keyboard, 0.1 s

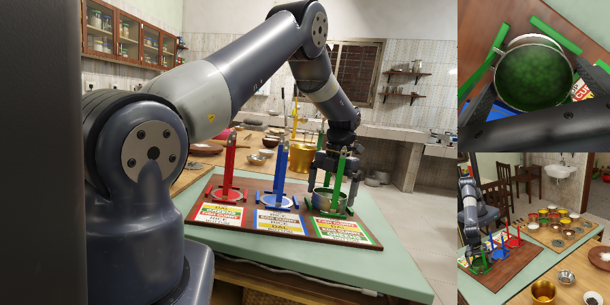R 319 262 735, -1 100 -1, 68 0 -73, 110. Base. Camera 316, 2 22 98, 100 -9 0

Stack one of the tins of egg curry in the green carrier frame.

> r19
